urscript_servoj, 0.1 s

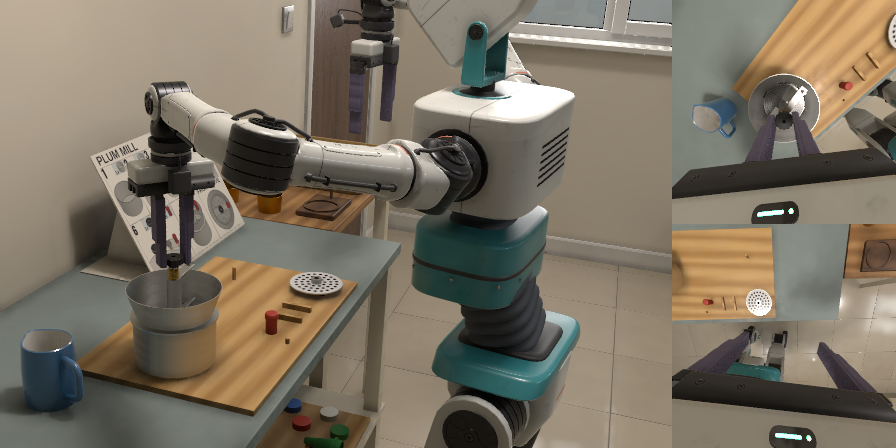R joints 134 38 -97 109 129 -98 72, 345 -140 356, 0 0 -100, 0 -100 0, 128. L joints 122 65 -116 101 -77 91 3, 441 372 206, 0 0 -100, -49 -87 0, 31. Torso joints 382. Base. Camera -384 1357 738, 44 -83 -34, -87 -49 5
servoj([2.3309, 0.6617, -1.6926, 1.9018, 2.2508, -1.7081, 1.2502]) # right
rq_move(0) # right
servoj([2.1236, 1.1417, -2.0237, 1.7542, -1.3432, 1.5905, 0.0546]) # left
rq_move(194) # left
set_torso([0.382])
set_base([0.000, 0.000, 0.0000])

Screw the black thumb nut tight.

servoj([2.3318, 0.6616, -1.6920, 1.8996, 2.2520, -1.7100, 1.2495]) # right
servoj([2.1202, 1.1426, -2.0150, 1.7555, -1.3457, 1.5956, -0.4491]) # left
rq_move(254) # left
set_torso([0.380])
set_base([0.000, 0.000, 0.0001])
